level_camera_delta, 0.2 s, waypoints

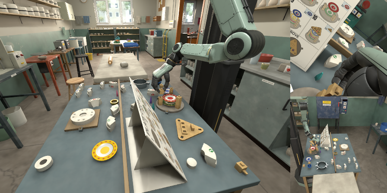R 99 369 769, 5 100 1, -98 5 -20, 21, tips 19 32 149, 30 73 150, 8 72 150, -14 51 68. Base. Camera 501, 0 48 88, 100 1 0

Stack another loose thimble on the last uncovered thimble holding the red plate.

R500500500500500500486t500517495i499492497m499491497r500499500 B500500500
